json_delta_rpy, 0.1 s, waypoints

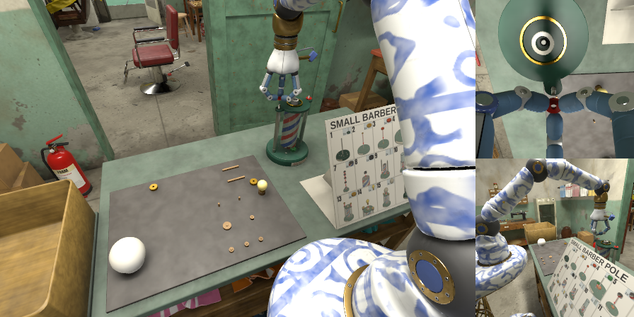R 573 -243 240, -2 0 -100, -67 74 1, 13, tips 0 -15 132, 12 7 132, -13 7 132. Base. Camera 113 249 589, 61 -44 -66, -59 -80 -1

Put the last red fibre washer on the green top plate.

{"arm": {"position": {"x": -0.6, "y": -0.2, "z": -3.3}, "rotation": {"roll": -0.1, "pitch": -0.3, "yaw": -0.4}, "grip": 0.00, "thumb": {"thumb_x": 0.0, "thumb_y": 5.0, "thumb_z": -3.1}, "index": {"index_x": -6.0, "index_y": -3.9, "index_z": -4.1}, "middle": {"middle_x": 5.0, "middle_y": -4.0, "middle_z": -3.0}}, "base": {"forward": 0.0, "left": -0.2, "turn_left": 0.0}}
